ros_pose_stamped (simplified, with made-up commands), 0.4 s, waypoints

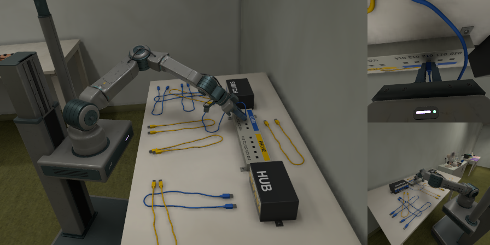R 699 229 60, 67 14 -73, -20 98 0, 13. Base. Camera 752 -987 816, -22 81 -54, 97 21 -8
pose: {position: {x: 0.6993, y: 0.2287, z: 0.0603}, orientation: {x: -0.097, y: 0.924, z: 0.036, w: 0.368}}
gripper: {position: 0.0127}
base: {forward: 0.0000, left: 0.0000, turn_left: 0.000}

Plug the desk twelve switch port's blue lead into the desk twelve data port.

pose: {position: {x: 0.7006, y: 0.2307, z: 0.0322}, orientation: {x: -0.102, y: 0.934, z: 0.035, w: 0.341}}
gripper: {position: 0.0000}
